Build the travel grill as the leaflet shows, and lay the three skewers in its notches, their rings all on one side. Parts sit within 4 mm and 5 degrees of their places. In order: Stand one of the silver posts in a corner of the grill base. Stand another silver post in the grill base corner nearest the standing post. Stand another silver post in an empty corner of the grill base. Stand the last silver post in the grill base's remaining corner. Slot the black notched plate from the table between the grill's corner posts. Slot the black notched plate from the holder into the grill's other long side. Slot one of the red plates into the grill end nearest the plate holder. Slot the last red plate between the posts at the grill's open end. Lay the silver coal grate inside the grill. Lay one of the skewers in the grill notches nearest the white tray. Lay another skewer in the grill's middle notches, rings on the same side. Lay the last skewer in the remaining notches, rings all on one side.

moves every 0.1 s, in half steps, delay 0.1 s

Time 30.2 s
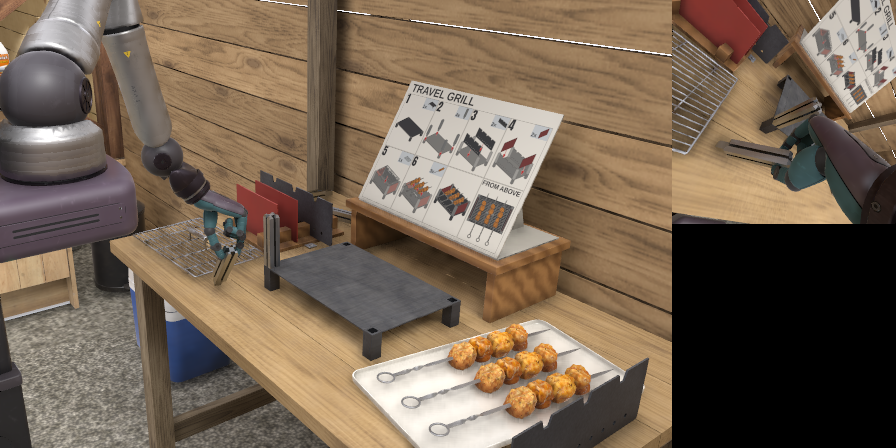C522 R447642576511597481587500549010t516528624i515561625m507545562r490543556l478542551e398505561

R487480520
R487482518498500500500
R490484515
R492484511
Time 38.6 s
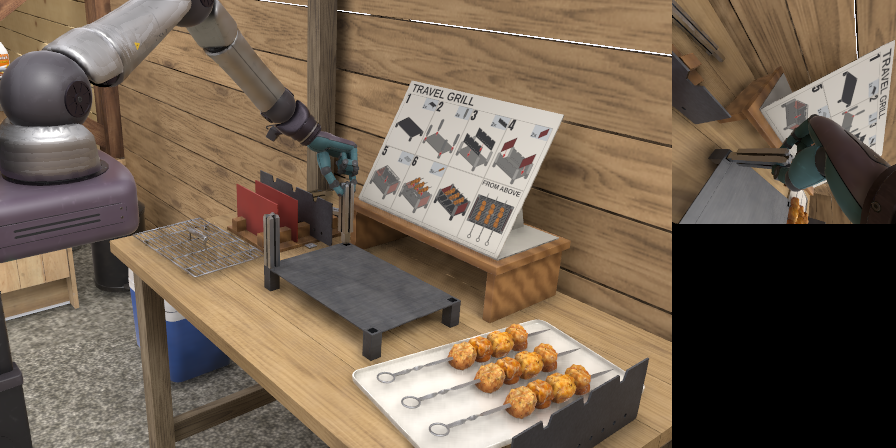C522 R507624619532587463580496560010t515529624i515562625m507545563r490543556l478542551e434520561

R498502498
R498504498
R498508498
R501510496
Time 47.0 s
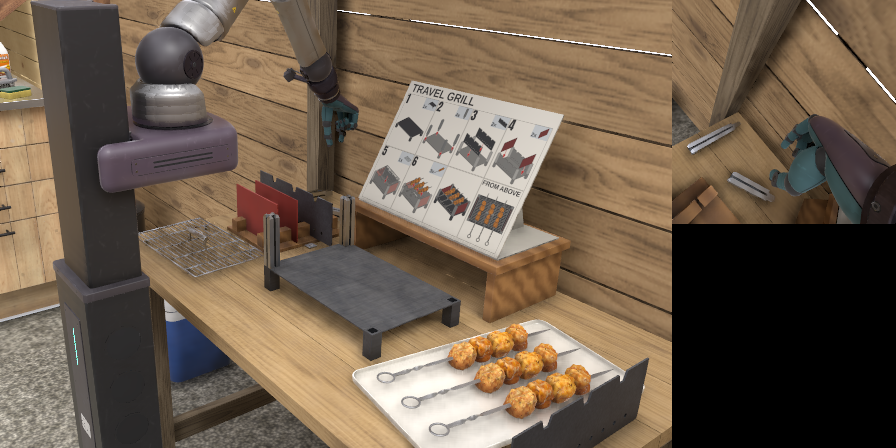C522 R500620701500600500556500583023t515521624i515573626m507544574r490540566l478539560e461502626

R494612499e415598587
R497608495e423604576
R499600496e437600560
R497586494e449590546
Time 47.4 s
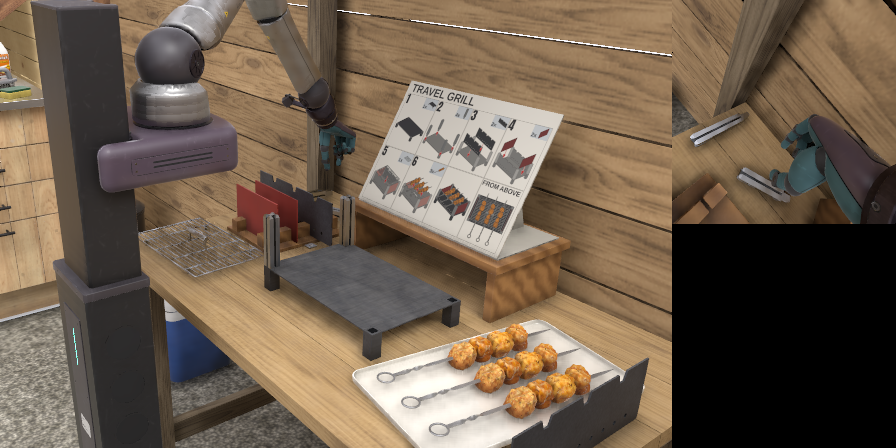C522 R499638700499600500556501583023t515521624i515573626m507544574r490540566l478539560e449517639

R495574491e459580535
R495558491e467562524
R495542491e478546515
R497524494e487528508
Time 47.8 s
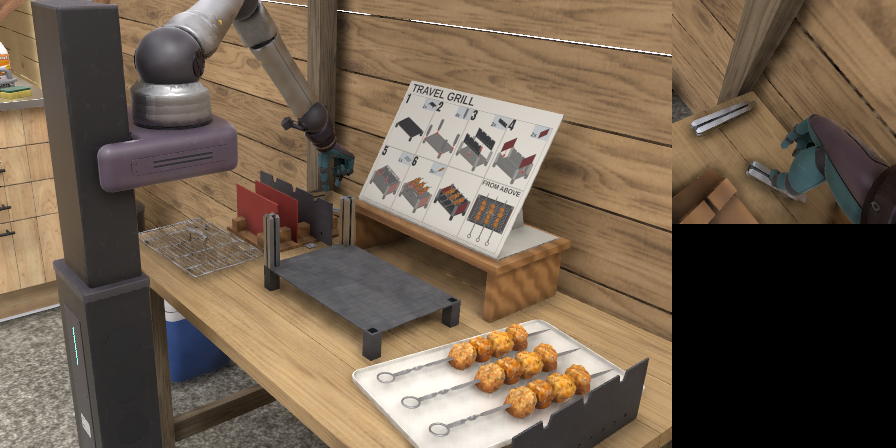C522 R498651700499600500556500583023t515521624i515573626m507544574r490540566l478539560e444528644

Re494512503
hold
hold
hold
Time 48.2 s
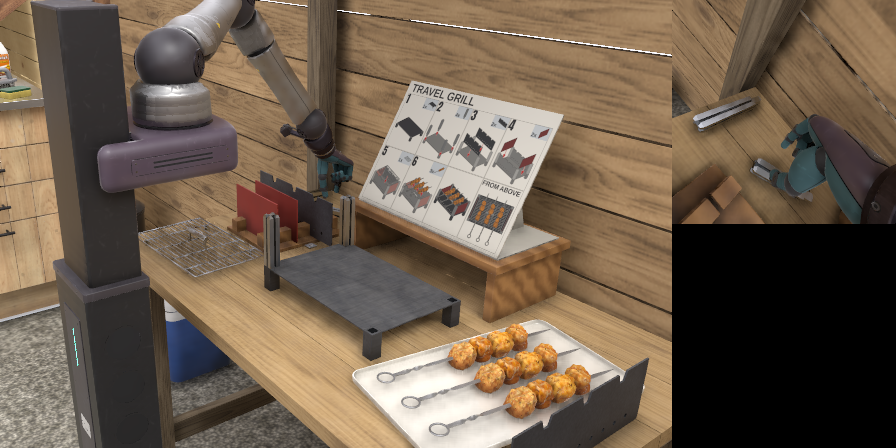C522 R498653699500600500556500583023t515521624i515573626m507544574r490540566l478539560e443530644

hold
hold
R501500496
hold
hold
R501498496
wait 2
R495520493
R489540488500500498500
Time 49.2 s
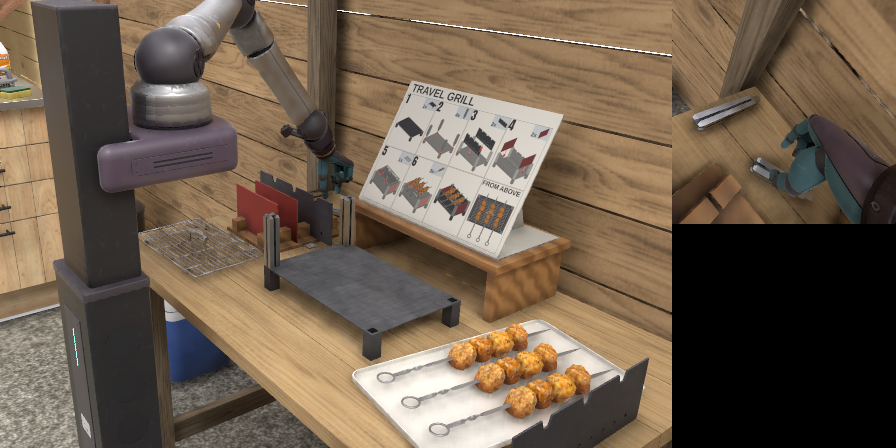C522 R498653699500600500556500583023t515521624i515573626m507544574r490540566l478539560e442531645

R489554488
R491552493
R497544495e497546506
R499534496e500532502
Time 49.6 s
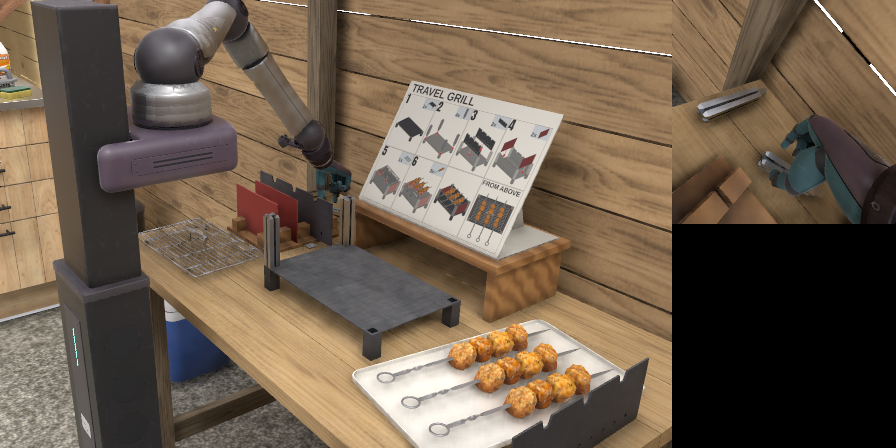C522 R497661698500600500556500583023t515521624i515573626m507544574r490540566l478539560e439538646

R499520496e506520501
Re502510500
hold
R500498498
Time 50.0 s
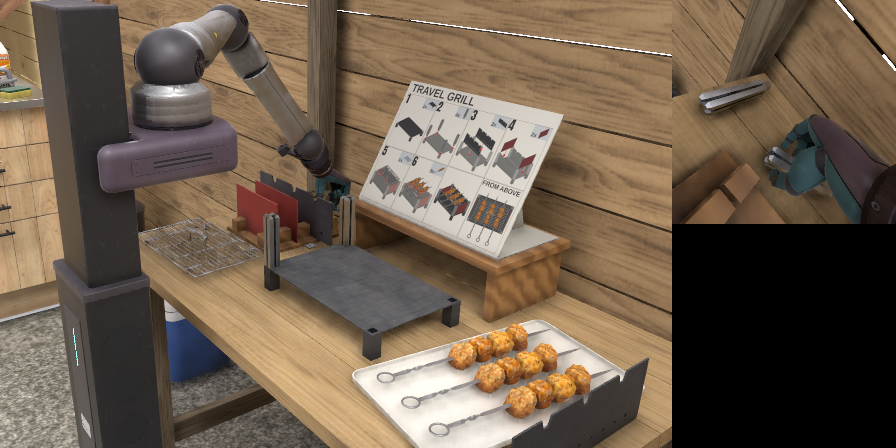C522 R497665698501600500556500583023t515521624i515573626m507544574r490540566l478539560e439542647

hold
hold
R500500498t500505500i500493499
R500500498500500502500
Ri500494500
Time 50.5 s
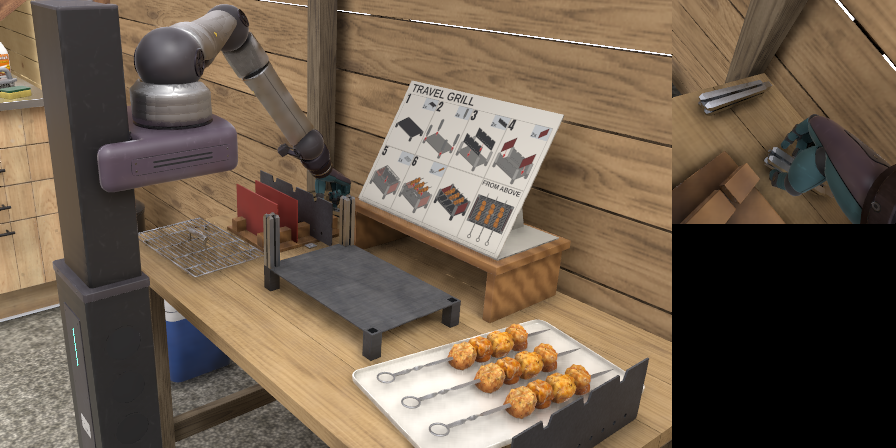C522 R497665698501600500556500583019t515523624i515570625m507544574r490540566l478539560e439542647

Rt500499500i500496500
R500500500i500496500
Ri500495500
Ri500496500
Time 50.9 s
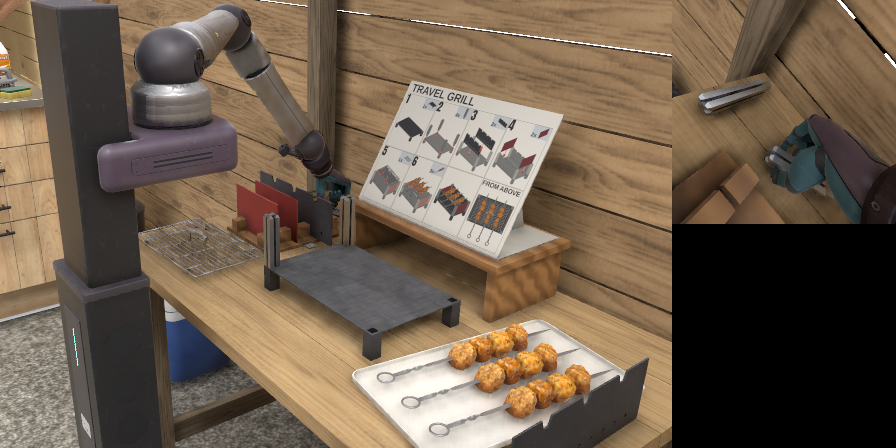C522 R497666698500600500556500583016t515523624i515565625m507544574r490540566l478539560e440542647

R498500498i500495500
Ri501495500
Rt500501500i500499500
Rt500506499i501496498r500500499l500500499
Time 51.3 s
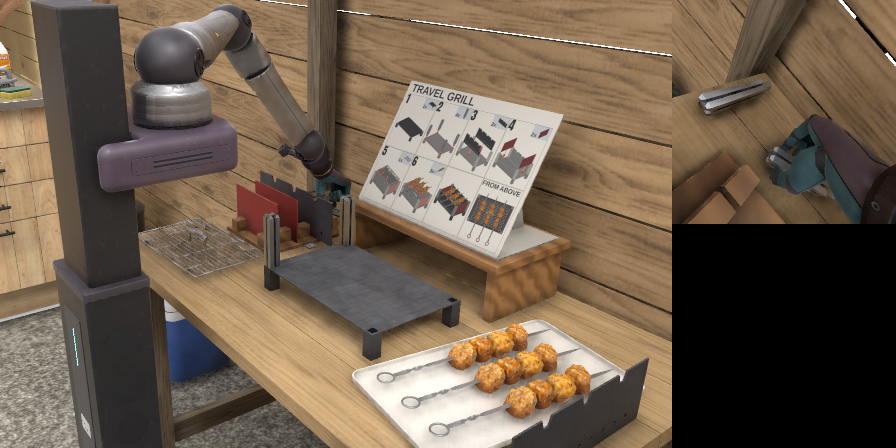C522 R497666698500600500556500583014t515522624i516560626m507544574r490540566l478539560e440542647

Rt501512498i502491497m500500497r500500497l501501498
Rt501516496i502487495l501501497
Rt501514497m500500497r500500497
Rt501514497i502486495m500500497r500500497l501500498
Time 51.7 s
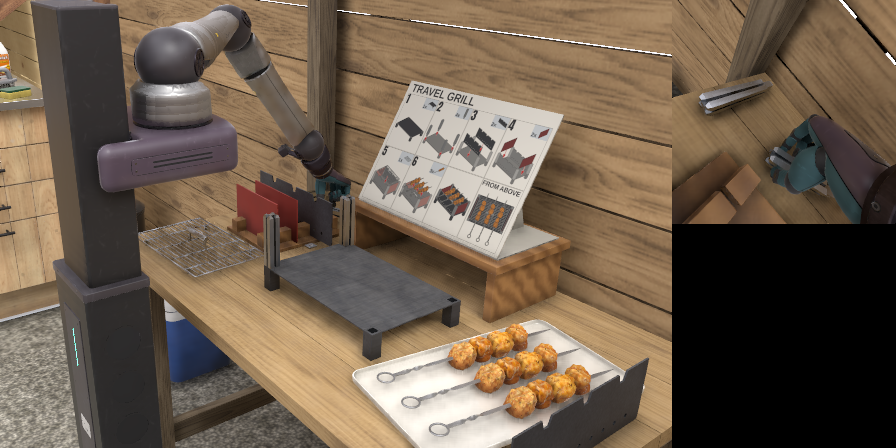C522 R497666698500600500556500583012t515525624i516559625m507544572r490540564l479540558e440542647

Rm500500497r500500497l500500498
Rm500500497r500500497l500500498
Rm500500497r500500497l500500498
hold
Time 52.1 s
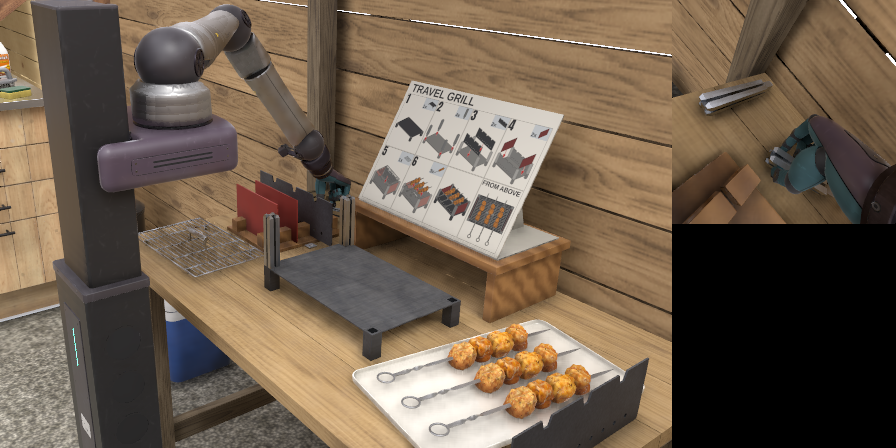C522 R497666698500600500556500583011t515525624i516559625m507544568r490540561l479540555e440542647

Rm500500497r500501497l500501498
hold
Rm500500497l500501498
R500496498
R498490498497500494500m500501498r500501499l500501499
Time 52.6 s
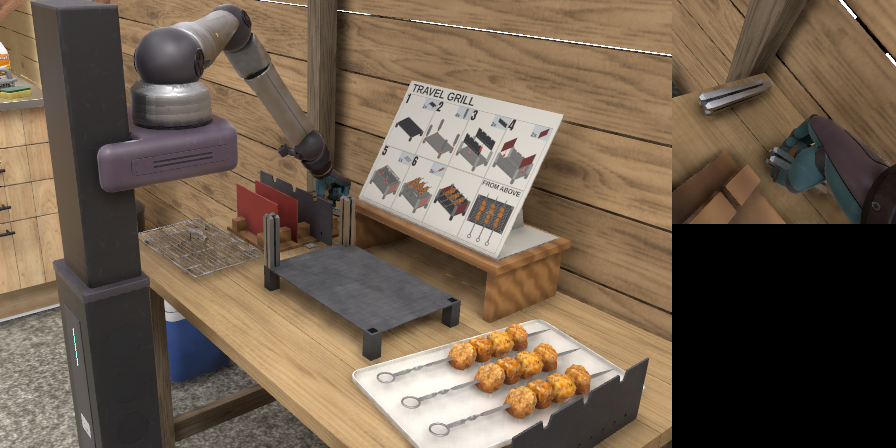C522 R497666698500600500556500583011t515525624i516559625m507544564r490541557l478541552e440542647

R498478498494502487500
R498458498485502474500
R501440496477500463500r499502499
R505428493470500454500
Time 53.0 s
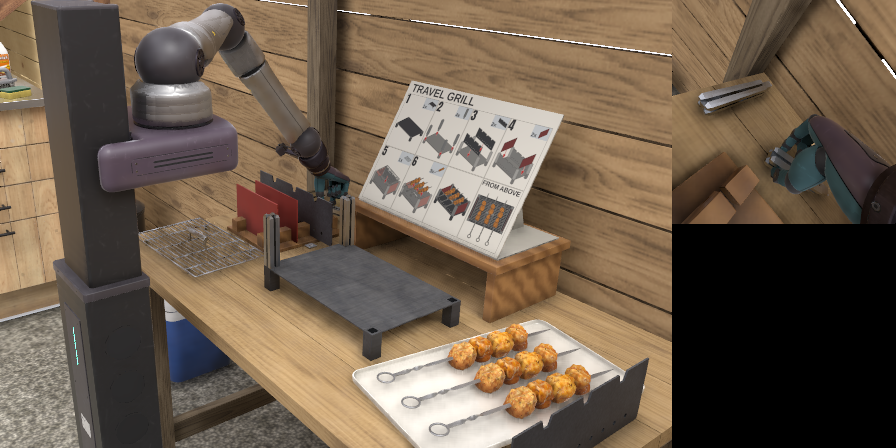C522 R497662698509599494557500582012t515525624i516558625m507545563r490541556l478542551e431540647

R512420487467500449500
R519420482467500449500
R525426481468500453500
R527438479473500462500
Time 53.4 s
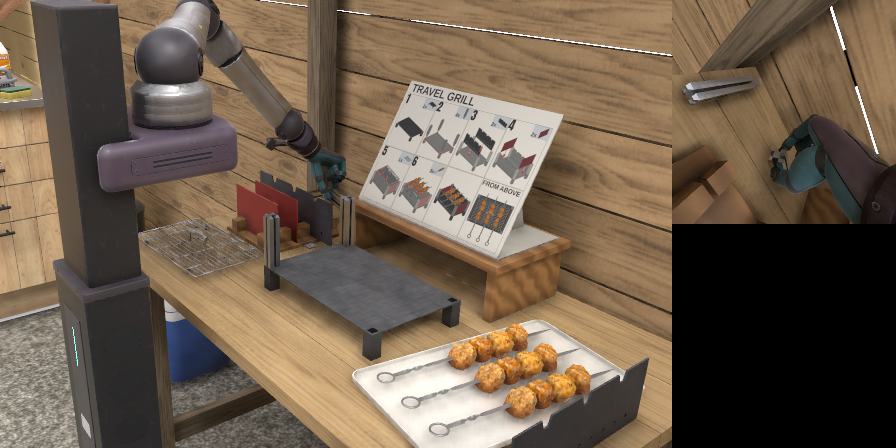C522 R500652696532592479557499582012t515525624i516558625m507545563r490543556l478542551e422537647

R527450479480500469500
R525462481485500476500e480506499
R521472481488500482500e482510500
R521478483492502487500e490504499
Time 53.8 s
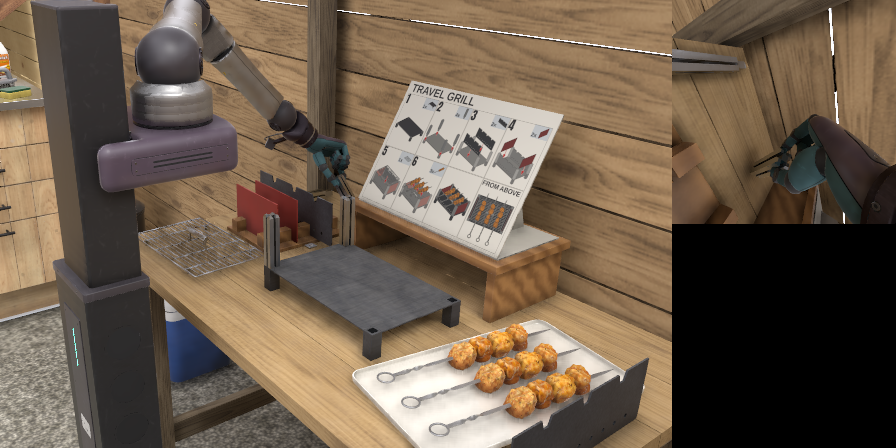C522 R505643692549581467556499583012t516525624i516558625m507545563r490543556l478542551e418535646

R518482484
R518484484497500495500
R518484486
R514484488
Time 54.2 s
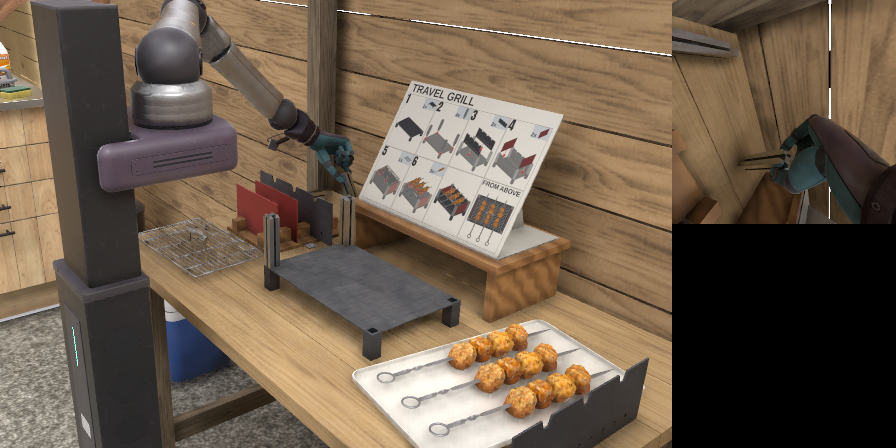C522 R508640690553577464557499582012t516525624i516558625m507545563r490543556l478542551e417536646

R510484489
R505484493
hold
R500490498
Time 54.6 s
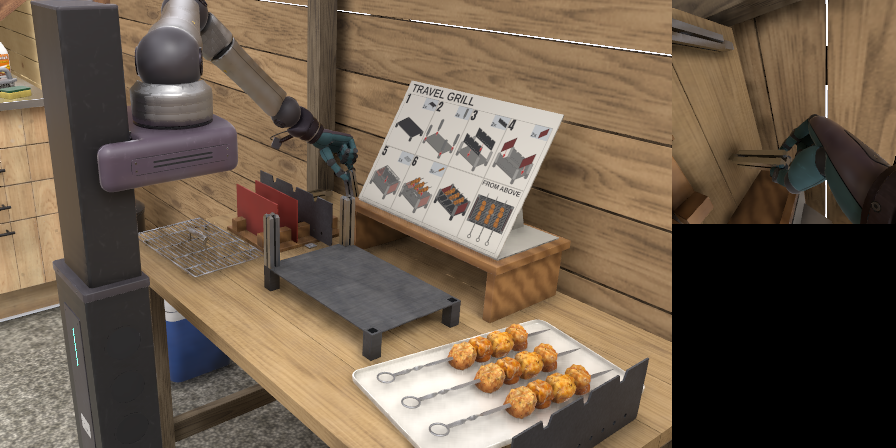C522 R510638688553576464557500582012t516525624i516558625m507545563r490543556l478542551e417534646

Rt500515496i501488496
hold
hold
R498486498
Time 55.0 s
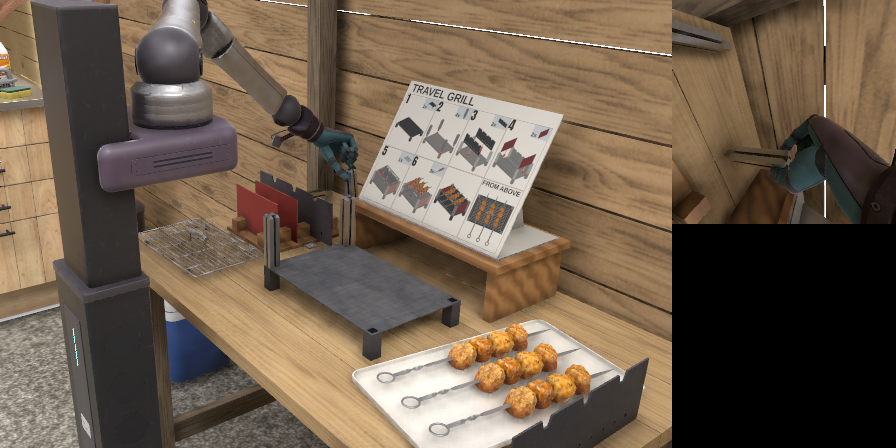C522 R510637688553576464557500582011t516526624i516559625m507545563r490543556l478542551e417533646

R496476497
R495454495
R489432490
R484406486e485420478
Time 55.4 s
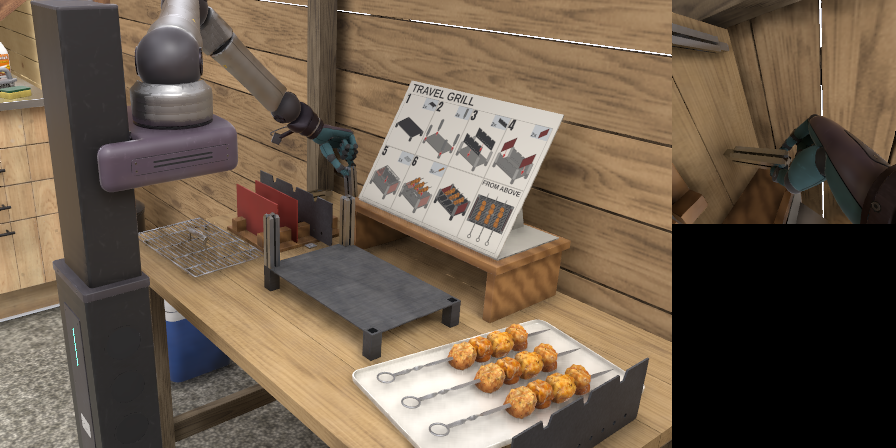C522 R510633688553576464557500582011t516526624i516559625m507545563r490543556l478542551e417528645

R477388479
R469374474
R466366471
R464362469e489378434
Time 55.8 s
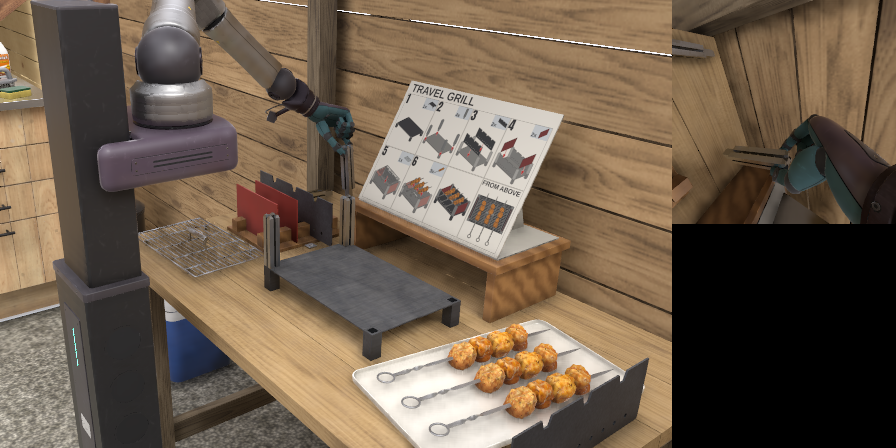C522 R506615686553577464556499583011t516526624i516559625m507545563r490543556l478542551e413510638

R466360467e492382426
R467360463498502500500t499513497i503486495
R472366454
R483382435500504502500
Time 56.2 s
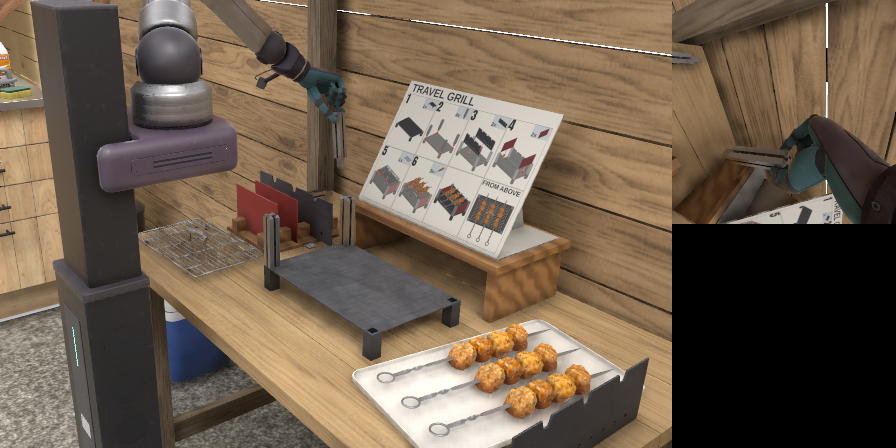C522 R501595681554576464557499583011t516526624i516559625m507545563r490543556l478542551e412495629

R499402415502504502500e502416411
R517432393503506505500e499434421
R531458379503508505500
R540478366503508505500
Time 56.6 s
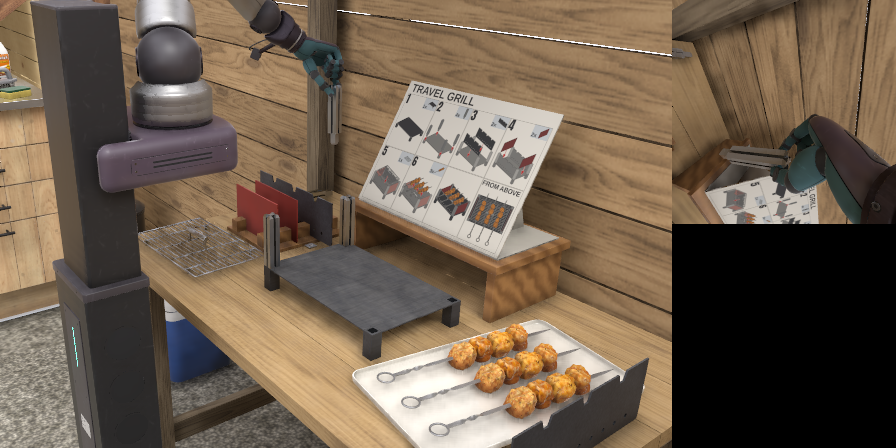C522 R500578669552577464558499581011t516526624i517559625m507545563r490543556l478542551e412480614

R545490363505510505500e500470458
R547494361505510507500e498480469
R547496361505510507500e495488479
R549496361505510507500e495496491
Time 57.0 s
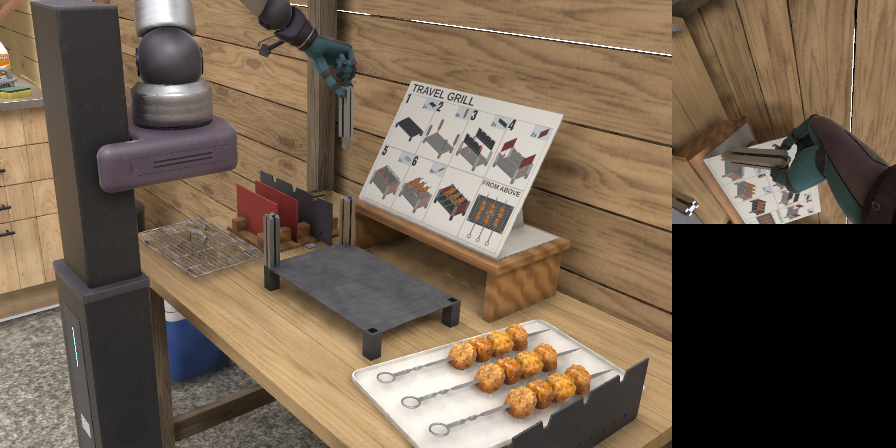C522 R508576645547580463563499578011t516526624i517559625m507545563r490543556l478542551e411474605

R549498359503508505500e495504503
R549498359503508505500e500512516
R549496359505510505500e511516526
R547496361505510507500e528514528
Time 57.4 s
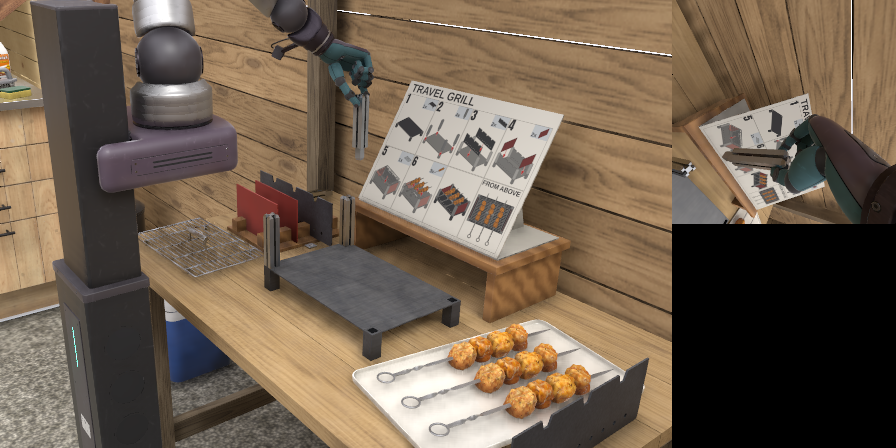C522 R516576622543582463566499575011t516526624i517559625m507545563r490543556l478542551e411476608

R547496361505510507500e549508525
R547498361505510505500e569502515
R549498359505510505500e586496506
R549496359505510505500e596494495
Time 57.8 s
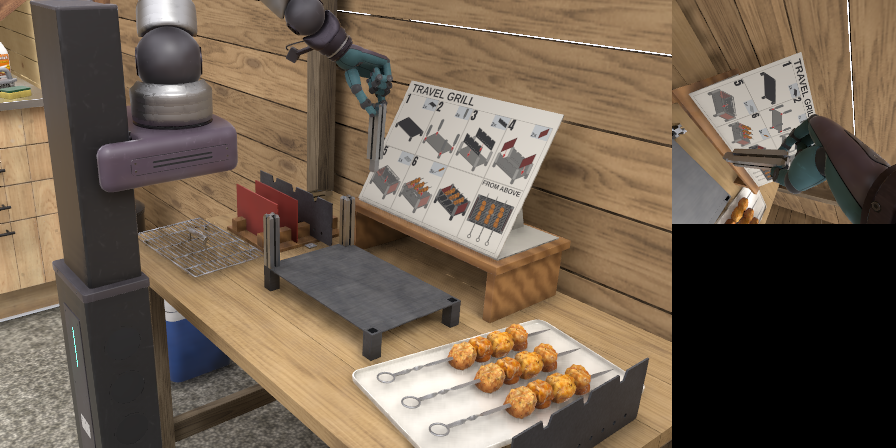C522 R523576603538585464570499572011t516526624i517559625m507545563r490543556l478542551e417477611

R549496359505508505500e607492486
R549496361505508505500t501514496i501487495e612492477
R549496359505508507500e617496471
R549496359505510507500
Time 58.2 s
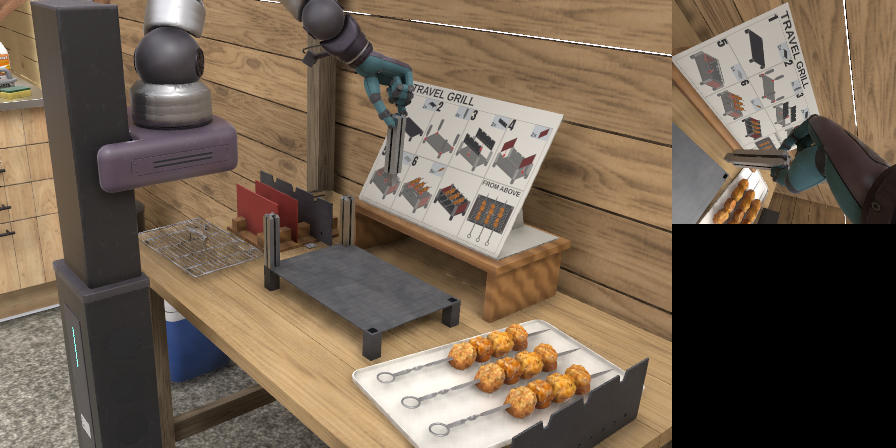C522 R532576577534587465574499567011t516526624i517559625m507545563r490543556l478542551e439476609

R549500361505510507500
R552512372505510505500
R556530386503508505500
R559556419504506503500
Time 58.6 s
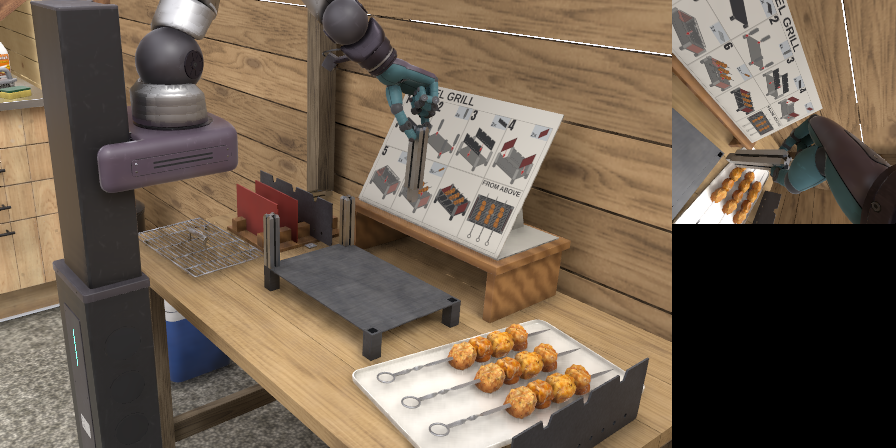C522 R539577558529589466577500564011t516526624i517559625m507545563r490543556l478542551e455477605

R561582452504504503500
R556602489e610588511
R552612515
R545612528
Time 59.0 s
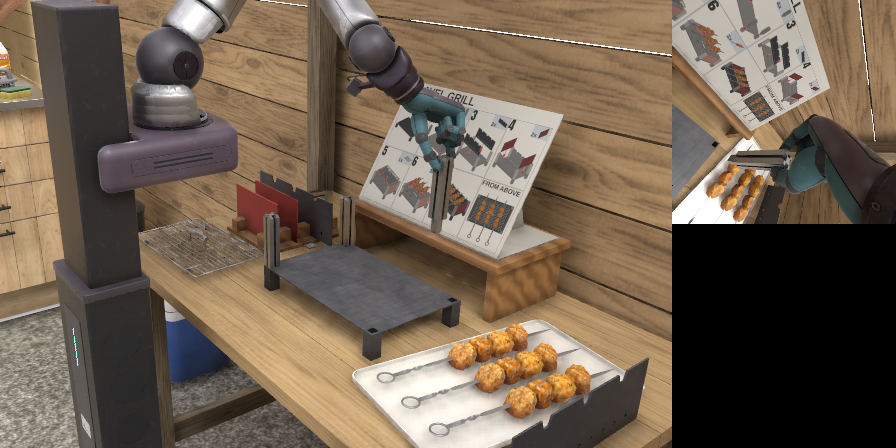C522 R549589548526591467579500562011t516526624i516559625m507545563r490543556l478542551e476488603

R536608529
R527598524
R518586517
R509572509
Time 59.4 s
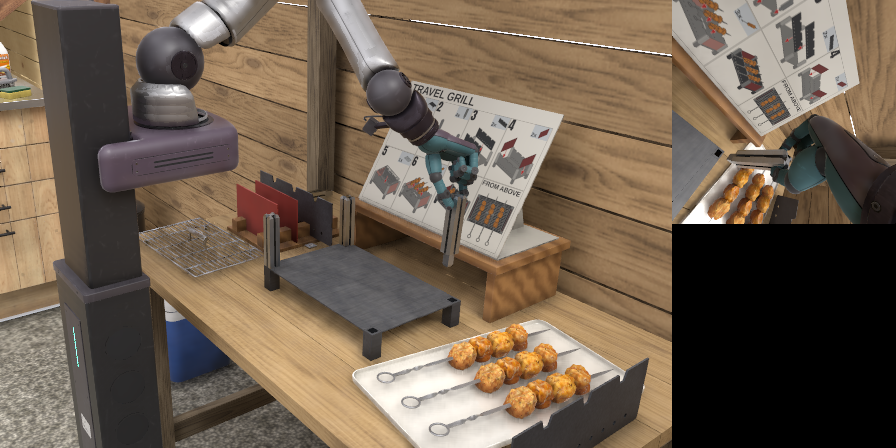C522 R557609552526591467579500562011t516526624i516559625m507545563r490543556l478542551e489506607

R501558504
R498542500
R498526500
R498512500
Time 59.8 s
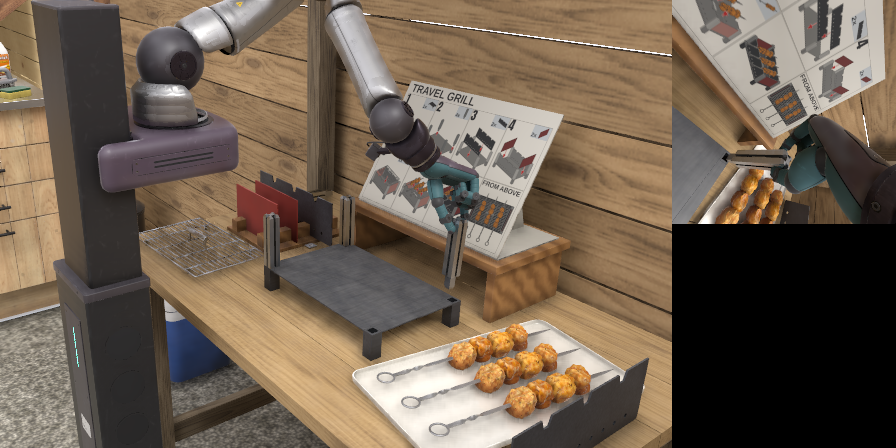C522 R558619553526591467579500562011t516526624i516559625m507545563r490543556l478542551e492514608

hold
hold
hold
hold
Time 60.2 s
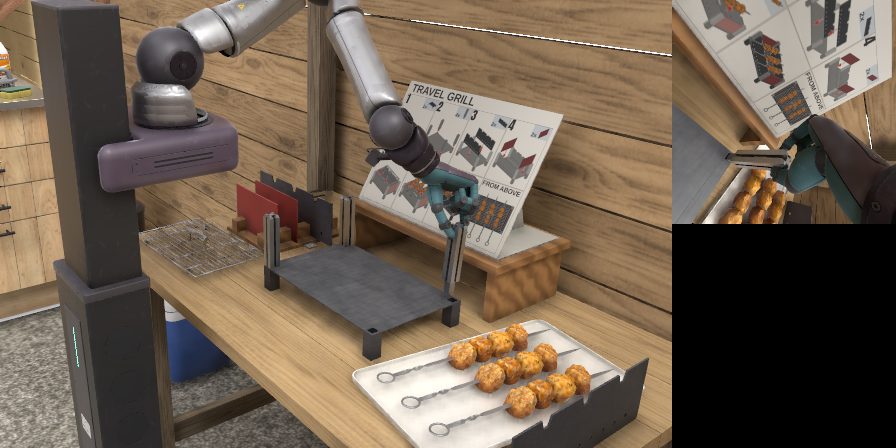C522 R558620553526591467579500562011t516526624i516559625m507545563r490543556l478542551e493514608

hold
hold
R496496501
hold
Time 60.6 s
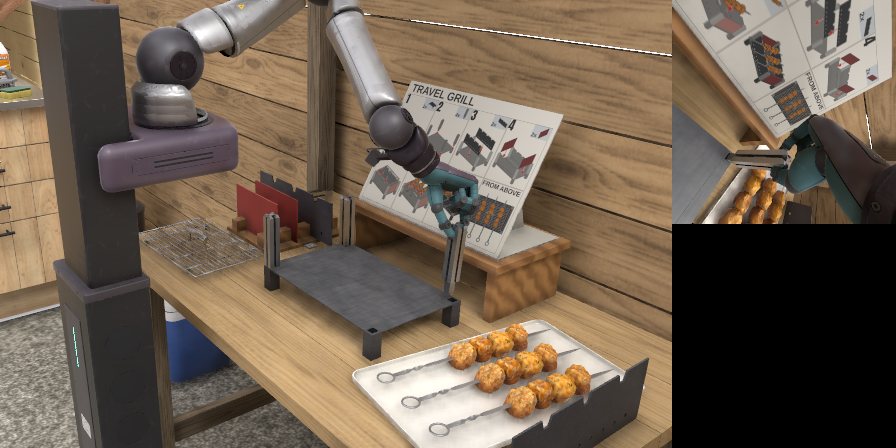C522 R558620553526591467579500562011t516526624i516559625m507545563r490543556l478542551e493514608

hold
hold
hold
R500498498
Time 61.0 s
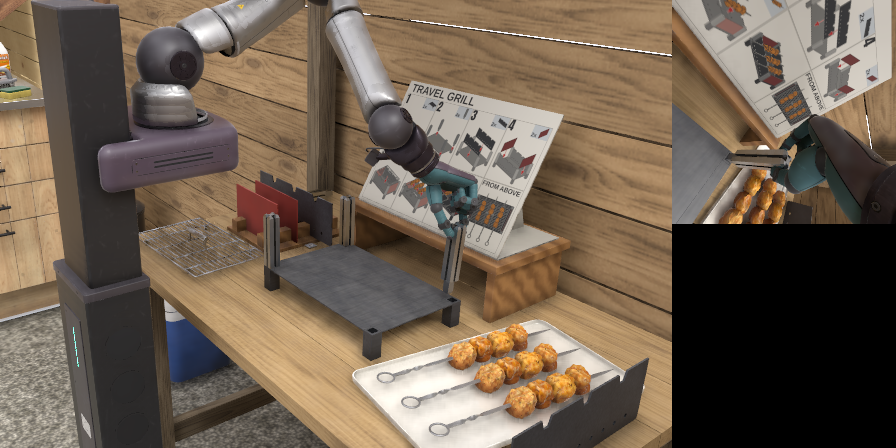C522 R558620553526591467579500562011t516526624i516559625m507545563r490543556l478542551e492514608

R500500498
R503504496502500498500
R505506495
R505506495
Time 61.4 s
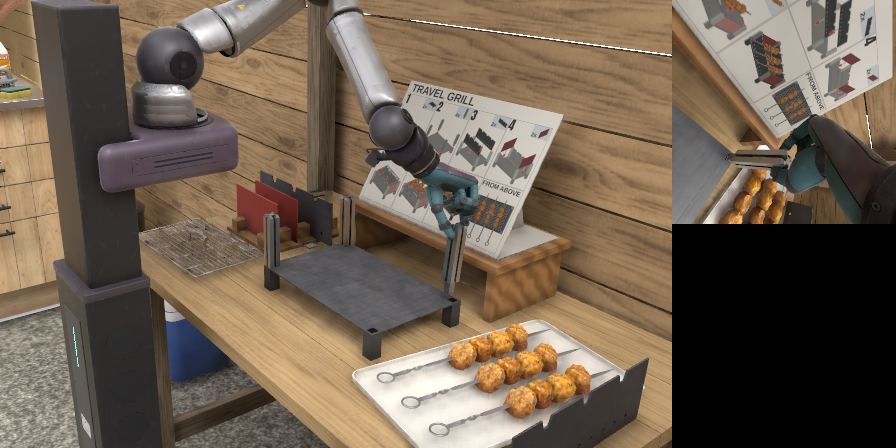C522 R558621553527591467579499562011t516526624i516559625m507545563r490543556l478542551e493515608

R505504497500498498500
hold
hold
hold
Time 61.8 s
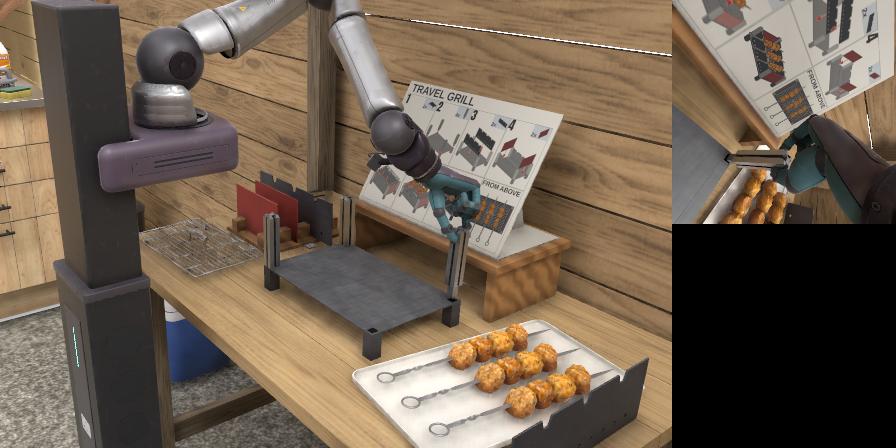C522 R559622553528590468578498562011t516526624i516559625m507545563r490543556l478542551e494516608

hold
R498498500
R498502498502500498500
R500504498i501488496
R500506498
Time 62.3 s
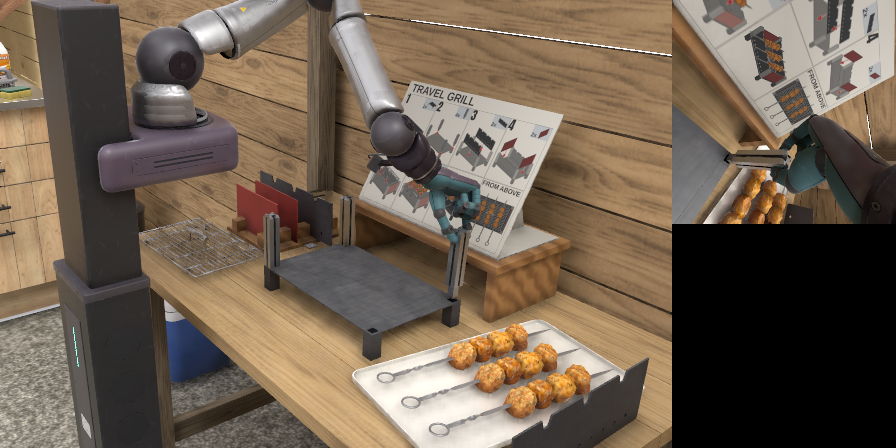C522 R559623553528590468578497562011t516526624i516559625m507545563r490543556l478542551e494517607

R500506500
R498506500
R496508501498500498500i502486495
R494512503t500513497i502487496
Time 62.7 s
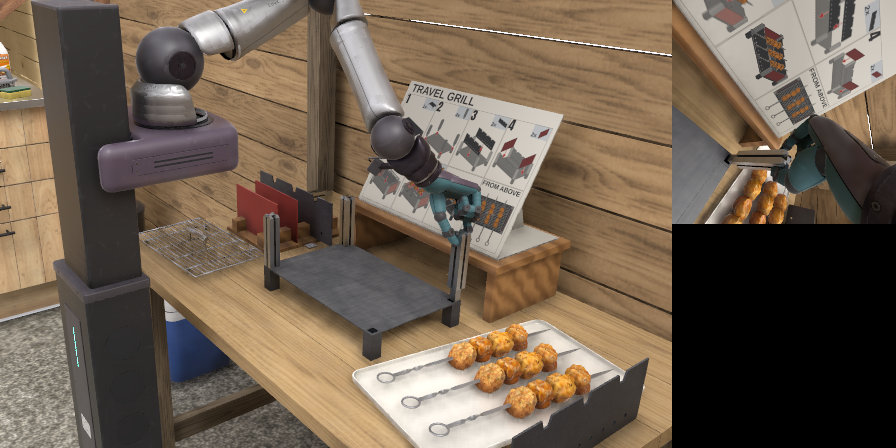C522 R560624553529590469578497562011t516526624i516559625m507545563r490543556l478542551e495518607

R498496498
hold
hold
hold
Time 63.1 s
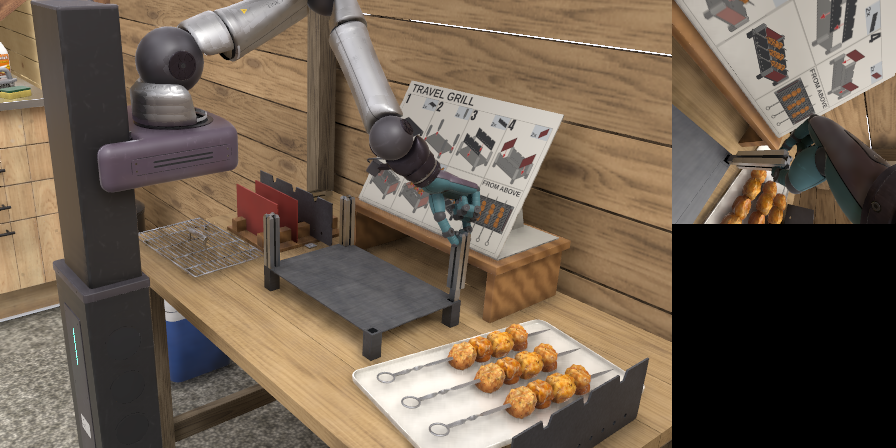C522 R560624553529590468578497562011t515526624i516559626m507545563r490543556l478542551e495519608

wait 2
R498498498
R498496498
R498494498
R498492500
R496492499t501513497i502486495
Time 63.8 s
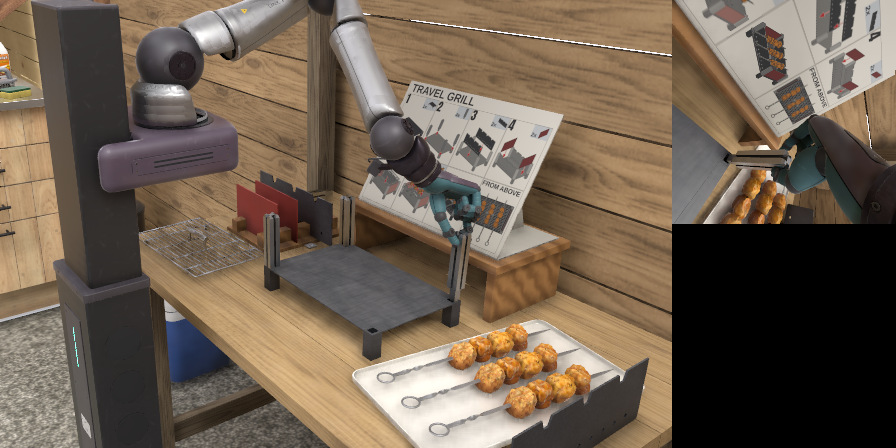C522 R560624552529590468578497562011t515526624i516559626m507545563r490543556l478542551e495519608

hold
hold
R496496501
R494498501
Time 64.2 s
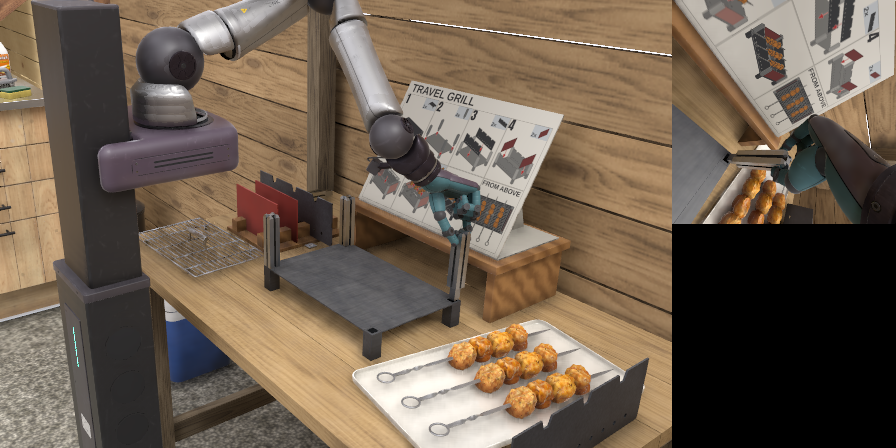C522 R559623552529590468578497562011t515526624i516559626m507545563r490543556l478542551e495518608

R494500501
R496502501500502500500
R498504500
R498506500
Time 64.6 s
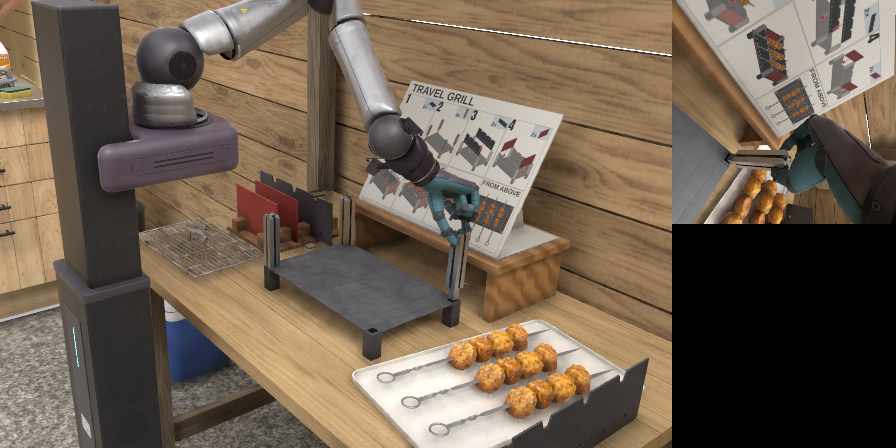C522 R559624553529590468578497562011t515526624i516559626m507545563r490543556l478542551e495519608

R496508501498500498500
R494510503496500497500
R493510505497500495500
R494510503497500495500
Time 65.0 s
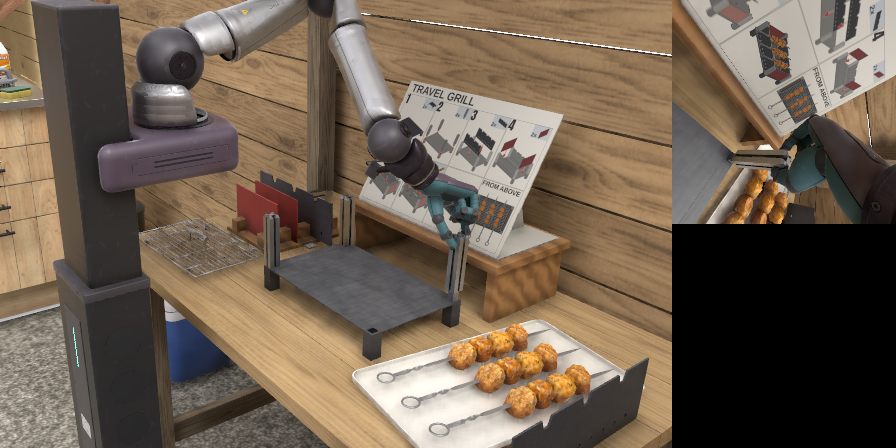C522 R559626553530589467579497562011t515526624i516559626m507545563r490543556l478542551e494521610

R495512503
R496512501498500498500
R496512501
R498512500
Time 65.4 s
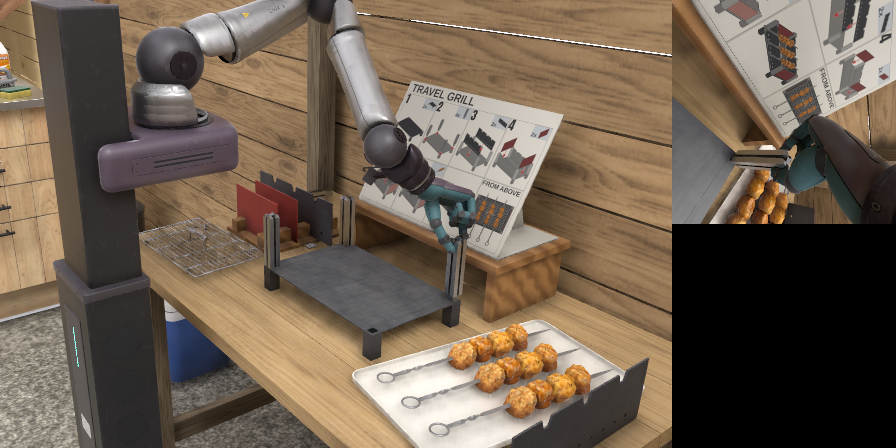C522 R558628553531588465579496562011t515526624i516559626m507545563r490543556l478542551e495524611

R498512500
R498512498
R498510498
R498508498
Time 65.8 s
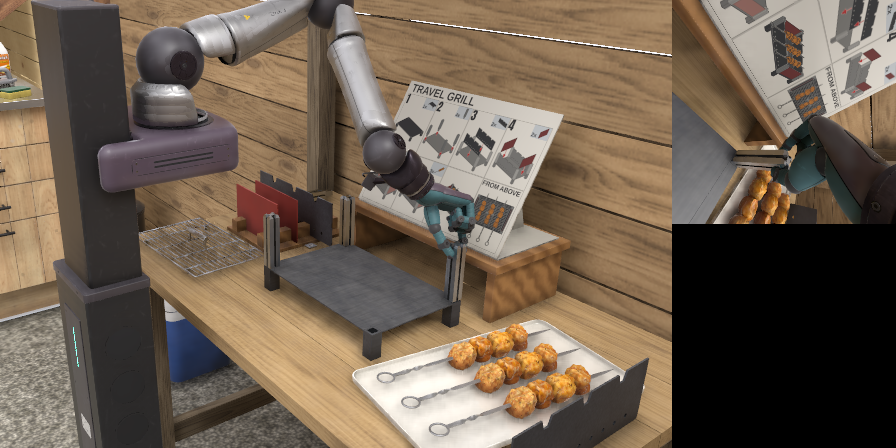C522 R558630553532588465578496562011t515526624i516559626m507545563r490543556l478542551e495526611

hold
R498496500
hold
hold
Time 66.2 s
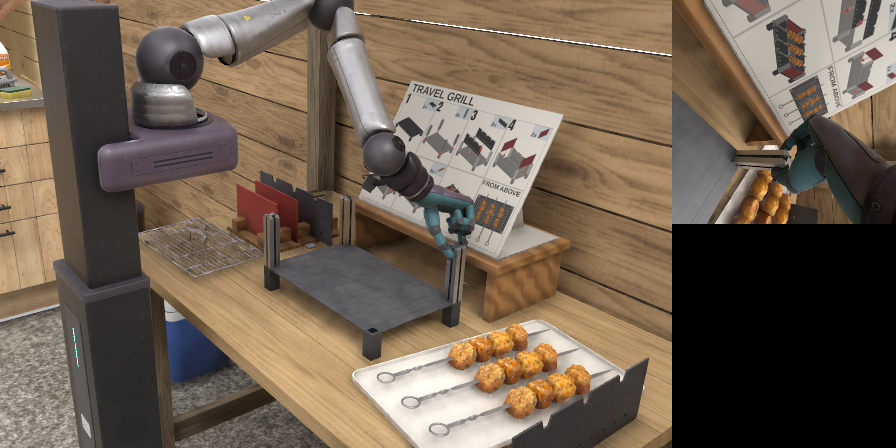C522 R558631553532588465579496562011t515526624i516559626m507545563r490543556l478542551e495526611

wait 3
R498498498t500509498i501492497
Rt500502500i500498500
Rt500498500i500501500
Rt500496500i500503500
Rt500494499i499508499m500500501r500499501l500500501
Rt500491500i499515499m500499505r500498504l501498503
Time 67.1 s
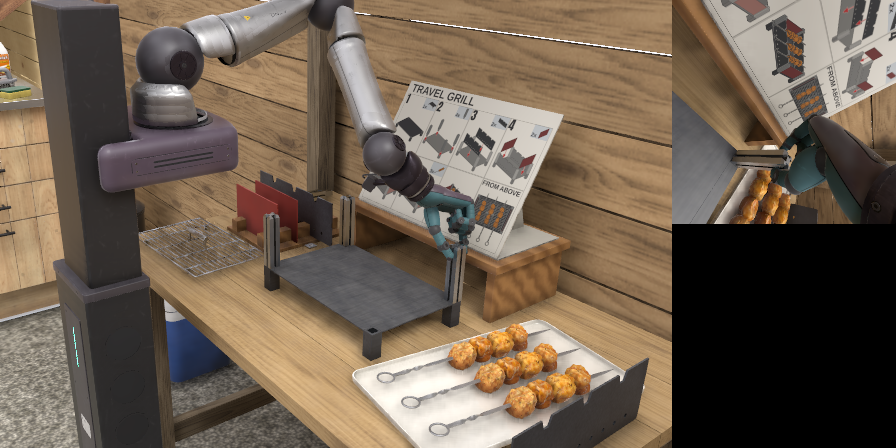C522 R558631553532588465578496562016t515523624i516562626m507545563r490543556l478542551e495526611

Rt500497500i499511500m500497506l500499503
Rt500501500i500505500m499500506r500499507l501498505
Rt500503500m499500506
R498498500m500500505l500500503
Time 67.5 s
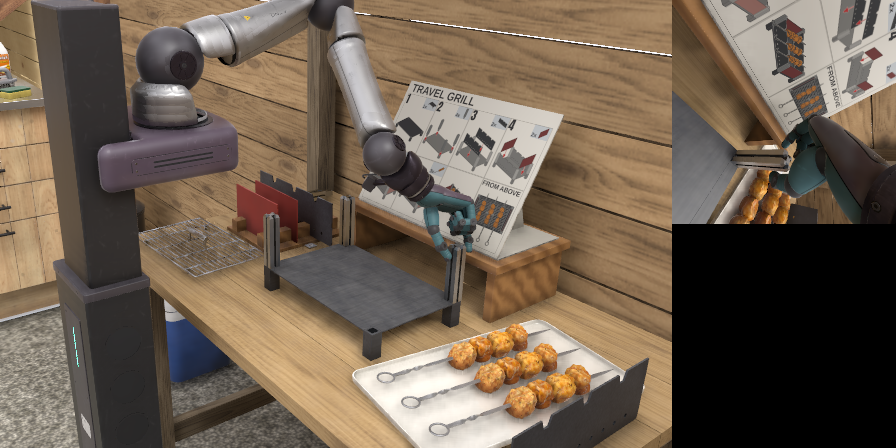C522 R558631553532588465579496562024t515520624i515573625m506544570r490541563l478539557e495526611

Rr500500502l500500502
R498496500m500500502r500500502
R498488500
R498460498l501500501
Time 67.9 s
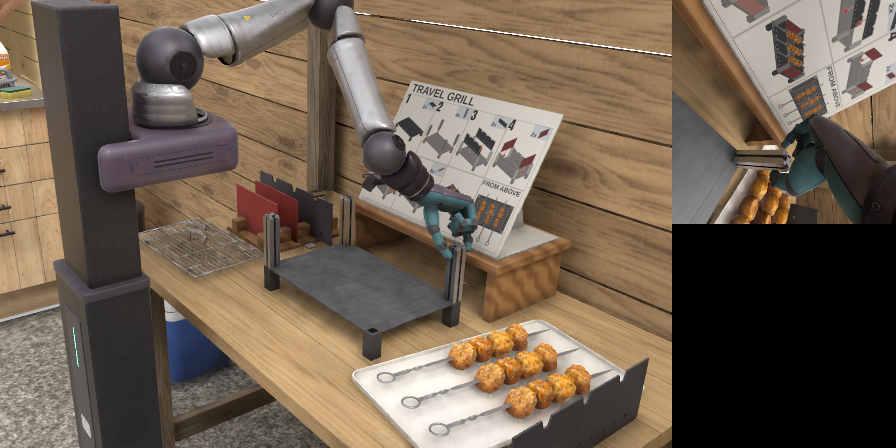C522 R558630553532588465579496562023t515520624i515573625m506543574r490541565l478539559e495526611

R493434505499500506500
R476422527499504520500
R455428550499506538500
R438446568499508552500e431376491
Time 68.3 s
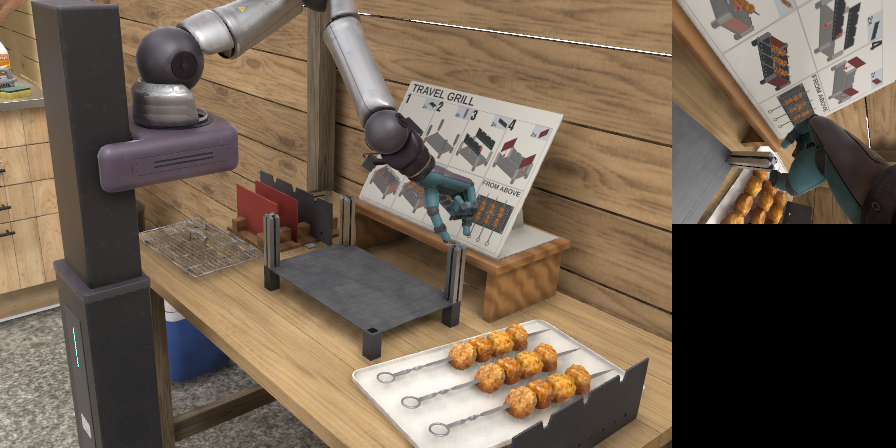C522 R555620557522591465579504561023t515520624i515573625m506543574r490541566l479539559e489512611

R429464577496508560500e430414509
R422476586493508564500e431450529
R417482594487506563500e431482549
R412482599482502558500e422508570
